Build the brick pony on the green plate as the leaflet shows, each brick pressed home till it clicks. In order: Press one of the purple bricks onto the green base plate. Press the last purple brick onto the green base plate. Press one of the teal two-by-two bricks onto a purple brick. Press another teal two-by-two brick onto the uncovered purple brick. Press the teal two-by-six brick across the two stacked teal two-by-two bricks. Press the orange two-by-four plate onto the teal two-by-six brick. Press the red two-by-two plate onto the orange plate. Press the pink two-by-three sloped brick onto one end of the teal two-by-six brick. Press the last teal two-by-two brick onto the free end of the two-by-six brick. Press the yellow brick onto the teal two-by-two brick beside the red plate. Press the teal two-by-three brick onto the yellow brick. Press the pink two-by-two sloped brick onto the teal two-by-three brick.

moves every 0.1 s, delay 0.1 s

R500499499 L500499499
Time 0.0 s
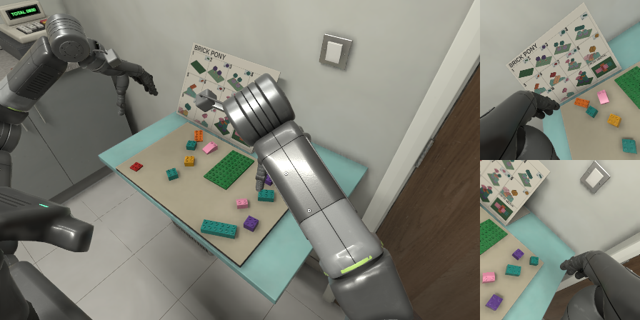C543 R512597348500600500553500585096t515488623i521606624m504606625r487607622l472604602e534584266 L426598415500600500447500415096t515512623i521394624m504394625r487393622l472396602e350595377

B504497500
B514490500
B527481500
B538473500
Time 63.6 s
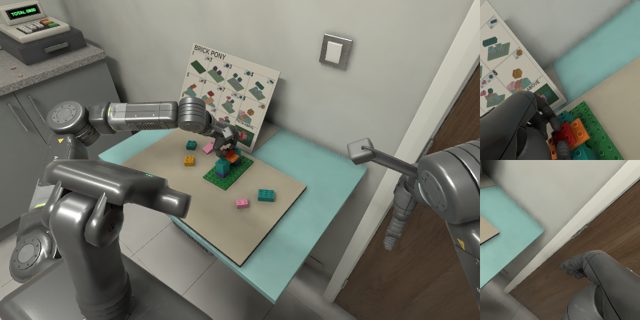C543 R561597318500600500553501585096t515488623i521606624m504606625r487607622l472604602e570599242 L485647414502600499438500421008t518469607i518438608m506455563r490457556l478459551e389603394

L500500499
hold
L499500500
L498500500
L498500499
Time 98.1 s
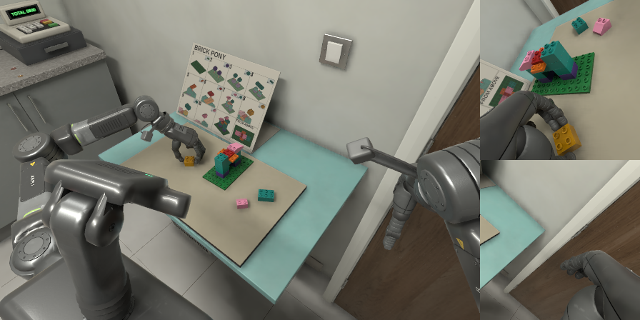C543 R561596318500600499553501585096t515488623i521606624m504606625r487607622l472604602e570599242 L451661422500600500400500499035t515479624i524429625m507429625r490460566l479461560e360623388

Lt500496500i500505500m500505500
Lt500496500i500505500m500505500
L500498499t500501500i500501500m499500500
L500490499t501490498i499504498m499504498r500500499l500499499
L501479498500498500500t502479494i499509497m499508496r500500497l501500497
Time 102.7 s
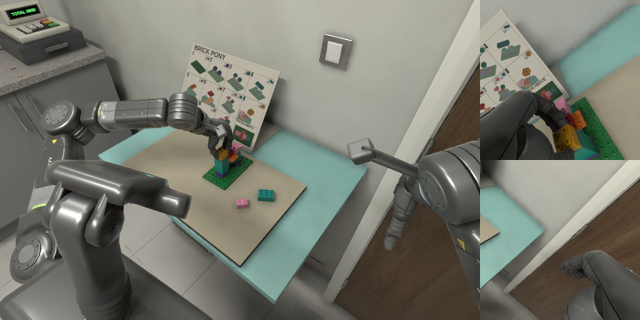C543 R561597318500600500553501585096t515488623i521606624m504606625r487607622l472604602e570599242 L480640408501600500441500419026t515475624i524434625m507434625r490457556l478458550e386603393

L499512499
L499514500
hold
L498512499
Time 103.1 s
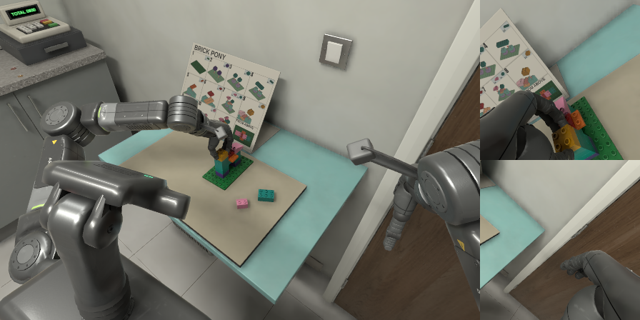C543 R561596318500600500553500585096t515488623i521606624m504606625r487607622l472604602e570599242 L480641408501600501441501419025t514475624i523434625m507434625r490457556l478458550e386604393

hold
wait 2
L498505500t501487497i499506498m499506498
L499500500t499500500i500501500m500501500
L499499499t500501500i500499500m500499500
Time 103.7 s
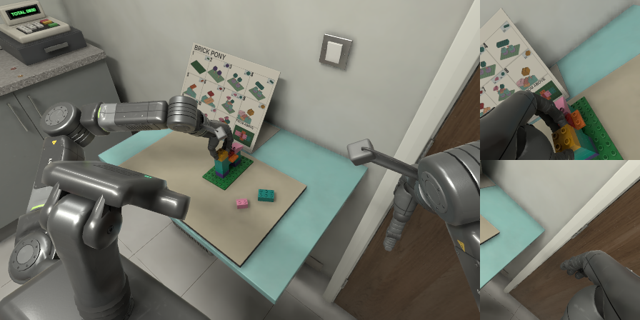C543 R561597318500600500553500585096t515488623i521606624m504606625r487607622l472604602e570599242 L480641408501600501441501419026t515475624i523434625m507434625r490457556l478458550e386604393

L499498499t500501500i500498500m500498500
L500490497500499500500t500501500i500498500m500498500
L504482495500497500500t500502500i500497500m500497500e509488498
L517483487500492500500t501508500i500491500m500492500r500501504l500501503e524481498
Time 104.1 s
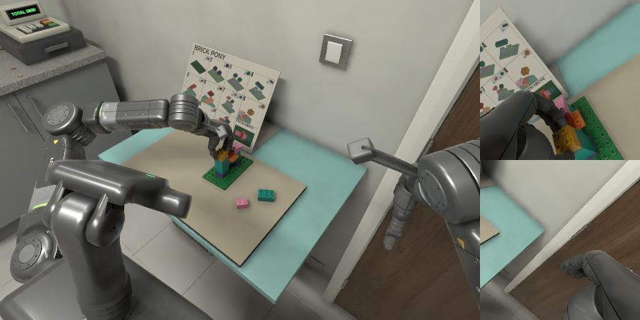C543 R561597318500600499553501585096t515488623i521606624m504606625r487607622l472604602e570599242 L481640408500600500441500419031t514478624i523432625m507431625r490457556l478458550e387603393

L530492479501486500500i500490500m500490500
L538501474501483500500r500502507l501502506
L539506473500482500500l500501503
L538510474500483500500r500499503
